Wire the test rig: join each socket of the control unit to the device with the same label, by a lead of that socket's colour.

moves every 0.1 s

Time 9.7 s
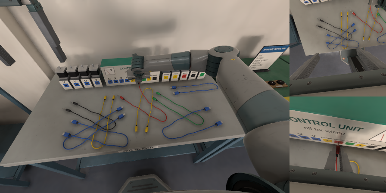C549 R488639405495586551599499511012e572562347 L423546323500600500599500511128e358494270

R499498517
R499498519e492499501
R499497520e492499501
R499497515e493500501
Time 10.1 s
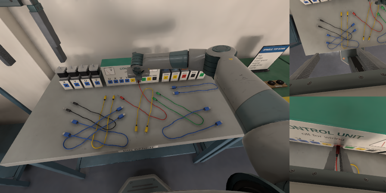C548 R488639408495587548599499511012e569562348 L423546323500600500599500511128e358494271

R500497512e498501500
R501497505e502499500
R501498498e506501499
R502498496e504501500
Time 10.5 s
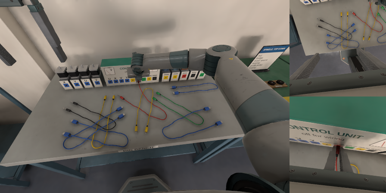C549 R488639408495587549599499511012e570561347 L423546323500600500599500511128e358494271

hold
hold
hold
hold
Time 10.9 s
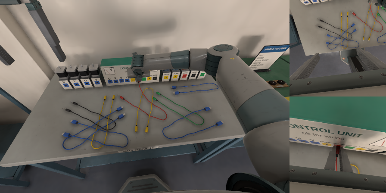C549 R488638407495586551599500511012e571561346 L423546323500600500599500511128e358494270

hold
R501498497500500500510
hold
hold
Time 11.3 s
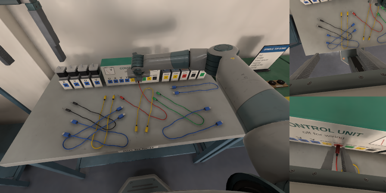C549 R488638407495586551599500511022e571561347 L423546323500600500599500511128e358494270

R501499499
R501494496
R502484490
R509474484499496500500
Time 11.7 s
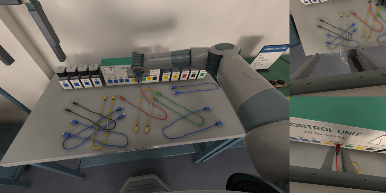C549 R488635405495586551599500511022e572560346 L423546323500600500599500511128e358494270

R520471479499488500500
R535476479499477500500
R548485482499466501500
R556494485499460501500e584488472
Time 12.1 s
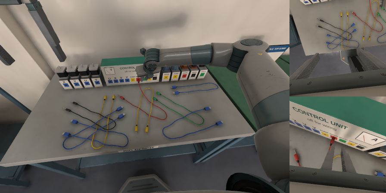C549 R500628399481586547592500538022e589554343 L423546323501600500599499511128e359494270

R557499487500458501500e578486469
R553500487500460501500
R549500488500463500500
R546500489500465500500
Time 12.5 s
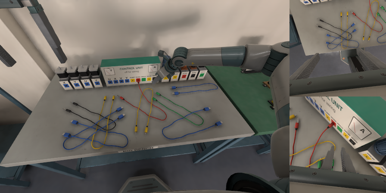C549 R515630395464586535569500572022e613552332 L423547323500600500599500511128e358495270

R545500489500466500500
R545501489500466500500
R546500489500466500500e525520480
R547501488500465500500e521531481
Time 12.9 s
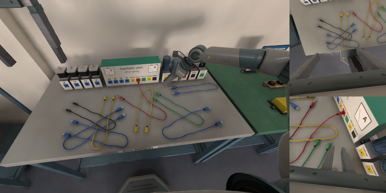C549 R533630391452586516532500595022e625554324 L423547323500600500599500511128e358494270

R553506485500462500500e517538482
R555510483500462500540
R549511484500467500540
R536510487501476500540
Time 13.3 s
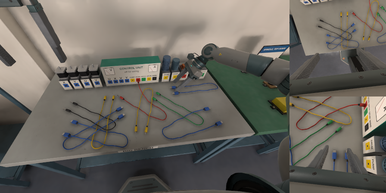C549 R550633386450586496491500600074e630564318 L423546323500600500599500511128e357494270

R520506492501486500517
hold
hold
hold
hold
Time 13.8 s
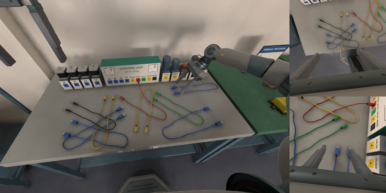C549 R554634385450586492483499599080e631565317 L423546323500600500599500511128e358494270

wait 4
R499498499
R498499499
hold
R499499499
